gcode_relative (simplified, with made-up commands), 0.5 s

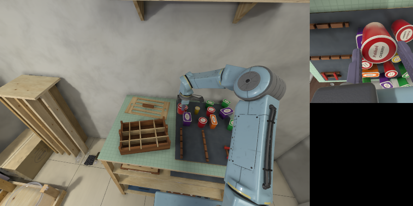R 613 103 168, 1 1 -100, 99 17 1, 52. Camera 22 196 740, 73 10 -68, 13 -99 0

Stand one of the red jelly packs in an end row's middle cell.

G91 G1 X-93.9 Y72.2 Z19.1 A-0.3 B-0.2 C14.2 S48.8
